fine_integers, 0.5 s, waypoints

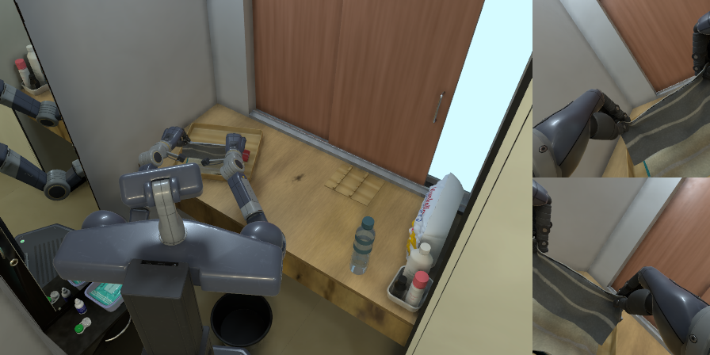R 753 -15 959, 64 10 -76, 76 3 65, 0, tips 16 42 126, 19 55 127, 4 48 126, -12 46 120, -27 49 109. L 767 175 962, 61 -21 -77, -76 13 -64, 0, tips 14 -40 125, 24 -50 125, 3 -52 126, -13 -47 122, -28 -49 109. Base. Camera -647 -308 2235, 69 8 -72, 10 -100 -1
75312,-1545,95869,17843,19003,7601,0,1644,4230,12557,1900,5481,12674,370,4813,12583,-1161,4605,12032,-2750,4920,10883,76688,17541,96166,-16663,20656,-8218,0,1395,-3960,12544,2433,-4964,12549,308,-5151,12642,-1286,-4710,12210,-2771,-4932,10935,0,0,0

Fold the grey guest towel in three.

75288,-1427,95883,17830,19000,7578,0,1844,7220,11211,1915,3520,11920,477,4046,12162,-1170,4611,12028,-2704,4945,10873,76676,17664,96150,-16677,20638,-8213,0,1826,-6996,11232,1901,-3425,11887,452,-4153,12135,-1281,-4732,12198,-2775,-4954,10934,2,-8,-2
